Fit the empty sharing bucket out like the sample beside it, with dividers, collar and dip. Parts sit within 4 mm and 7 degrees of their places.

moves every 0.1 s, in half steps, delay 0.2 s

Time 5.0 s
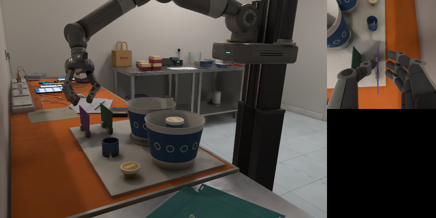C515 R421559495516586452411492456027t500473676i530523678m500523678r470523678e497453539

R510526499t500504500i500496500m500496500r500496500
R510542497t500505500
R508550497t500505500i500495500m500495500r500495500
R504546499t500505500i500496500m500496500r500496500
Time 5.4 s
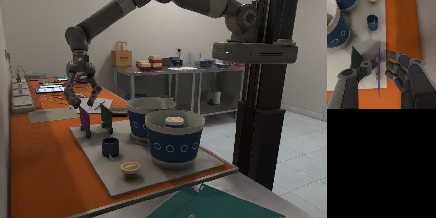C515 R423564495516586452411492456022t500476676i530521678m500521678r470521678e496455538

R502536500500500500500t500503499i500499500m500499500r500499500
R500528500t500502500i500498500m500498500r500498500
R500520500t500504499
R500510500t500501500
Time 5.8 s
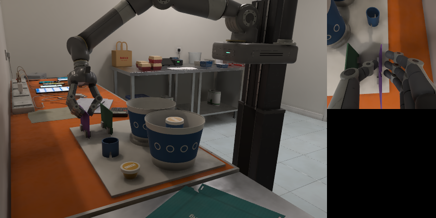C515 R423573495517586452411492455015t500480675i530518678m500518678r470518678e495460538

Rt500503499i500498499m500498499r500498499
Rt500499500i500500501m500500501r500500501
Rt500503500i500497500m500497500r500497500
Rt500503501i500496500m500496500r500496500
